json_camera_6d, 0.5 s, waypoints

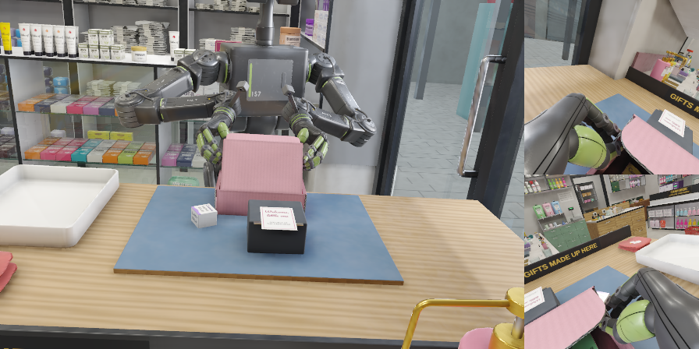R -101 -49 1143, 36 83 -43, -79 2 -62, 6, tips 16 34 125, 20 57 127, 4 53 123, -12 47 121, -27 51 109. L 104 -37 1148, -40 75 -52, -86 -10 51, 0, tips 16 -37 124, 22 -54 127, 4 -50 123, -12 -46 121, -27 -49 109. Base. Camera 1357, 6 -93 -35
{"right": {"position": [-0.101, -0.049, 1.143], "rotation": [0.503, -0.564, -0.655, -0.785, 0.018, -0.619], "gripper": 0.006, "thumb": [0.016, 0.034, 0.125], "index": [0.020, 0.057, 0.127], "middle": [0.004, 0.053, 0.123], "ring": [-0.012, 0.047, 0.121], "little": [-0.027, 0.051, 0.109]}, "left": {"position": [0.104, -0.037, 1.148], "rotation": [-0.326, -0.651, -0.685, -0.857, -0.103, 0.506], "gripper": 0.000, "thumb": [0.016, -0.037, 0.124], "index": [0.022, -0.054, 0.127], "middle": [0.004, -0.050, 0.123], "ring": [-0.012, -0.046, 0.121], "little": [-0.027, -0.049, 0.109]}, "base": [0.000, 0.000, 0.000]}

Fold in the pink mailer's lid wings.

{"right": {"position": [-0.099, -0.054, 1.160], "rotation": [0.505, -0.560, -0.657, -0.782, 0.026, -0.623], "gripper": 0.062, "thumb": [0.015, 0.008, 0.124], "index": [0.020, 0.087, 0.124], "middle": [0.004, 0.083, 0.125], "ring": [-0.012, 0.084, 0.122], "little": [-0.028, 0.081, 0.110]}, "left": {"position": [0.100, -0.034, 1.149], "rotation": [-0.335, -0.645, -0.687, -0.848, -0.110, 0.518], "gripper": 0.000, "thumb": [0.015, -0.053, 0.118], "index": [0.020, -0.039, 0.121], "middle": [0.004, -0.049, 0.123], "ring": [-0.012, -0.046, 0.121], "little": [-0.027, -0.049, 0.109]}, "base": [0.000, 0.000, 0.000]}
